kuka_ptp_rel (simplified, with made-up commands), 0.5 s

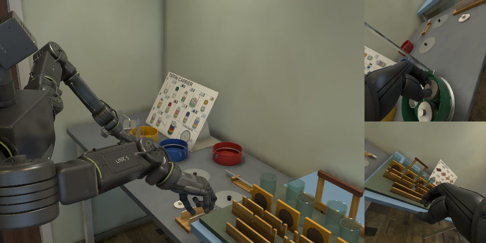R joints 120 49 -120 120 55 -52 76, 544 -141 281, 20 4 -98, 96 21 21, 19, tips 13 24 105, 20 55 106, 6 55 106, -8 33 56, -18 33 50. L joints 39 114 -91 115 14 -7 80, 282 529 69, -2 2 -100, -99 -12 2, 8, tips 11 -29 104, 20 -47 105, 5 -50 105, -8 -34 51, -18 -34 46. Torso joints 744. Base. Camera 503 -918 820, 0 93 -38, 100 1 2

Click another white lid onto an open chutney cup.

R: PTP_REL {A1 -0.04, A2 -0.02, A3 -0.01, A4 -0.08, A5 0.01, A6 0.05, A7 -0.03}
R: GRIP(18.2)
L: PTP_REL {A1 3.41, A2 -0.91, A3 -3.67, A4 -0.62, A5 -1.57, A6 -0.37, A7 0.18}
L: GRIP(0.0)
